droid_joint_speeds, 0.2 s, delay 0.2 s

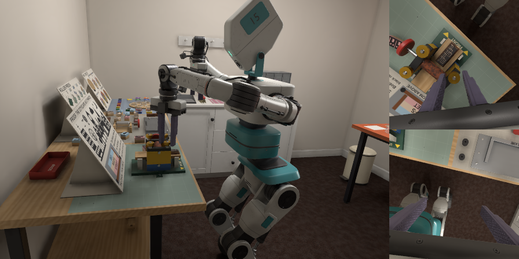R joints 138 57 -90 125 -44 106 -105, 261 -216 1082, 0 0 -100, 0 -100 0, 128. L joints 108 31 -93 89 105 -96 -75, 484 137 971, 0 -1 -100, -72 70 0, 40. Torso joints 282. Base. Camera 676 1054 1327, -30 -90 -31, -95 29 5

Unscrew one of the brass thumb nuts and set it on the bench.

[0.00, 0.00, 0.00, 0.00, 0.00, 0.00, 0.00, 0.00, -0.02, 0.00, 0.03, -0.01, -0.02, -0.03, -0.32, 1.00, 0.000, 0.000, 0.000, 0.00]
